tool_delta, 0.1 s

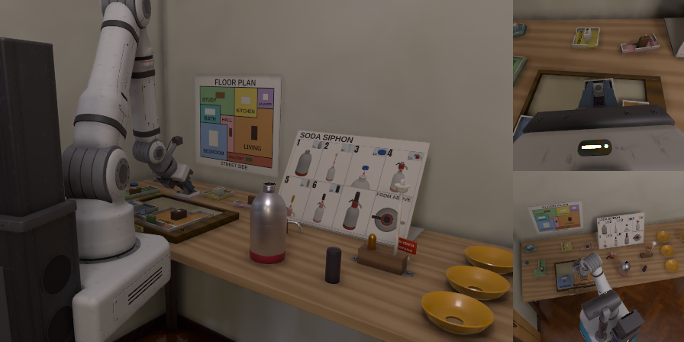R -214 330 1268, 35 64 69, 89 1 -45, 17. Base. Camera 422, 0 21 98, 100 -2 0

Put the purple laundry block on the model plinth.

R506556514490500507483 B500500500
